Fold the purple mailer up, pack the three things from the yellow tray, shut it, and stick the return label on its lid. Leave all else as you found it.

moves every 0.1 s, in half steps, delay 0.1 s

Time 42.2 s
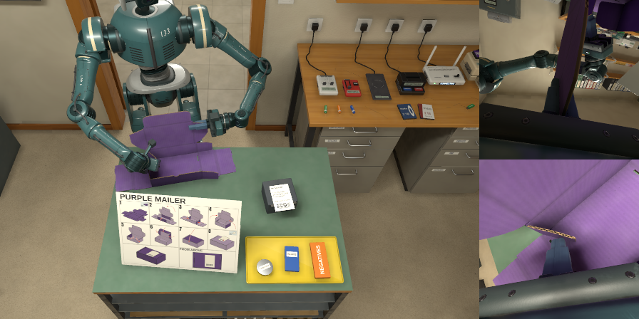C554 R414839488514580558596503472000e354782504 L455804507403501477523499403002e530798591

R455502491487534459500e366518544
R454498497489544469500
R456494489497550490500
R460490475507552508500
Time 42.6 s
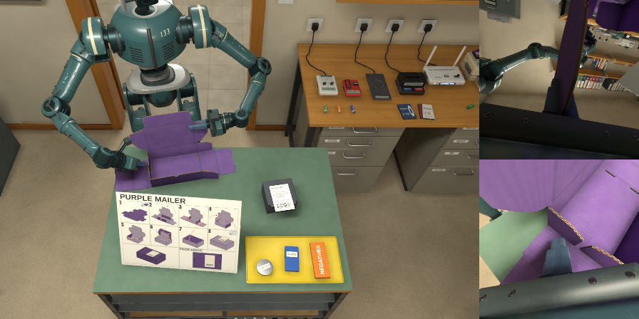C554 R404839487549577541582475448000e325786513 L455804507403501477523499403002e530798591

R463490468511552514500
R460490468512552516500
R458490469512554516500
R456490468510554517500
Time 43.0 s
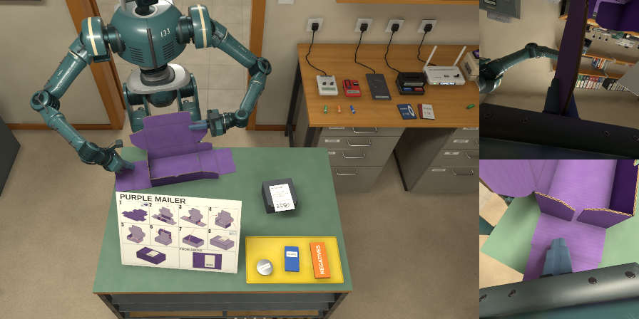C554 R395836480554580526557488419000e314783519 L455804507403501477523499403002e530798591

R446494467509550523500 L505516501499500505500
R433496465506544529500e474466506 L513516502496498509500
R415504466496528540500e479462501 L513516502495498512500e480526514
R407506469490512546500 L513516502497500511500e478528513
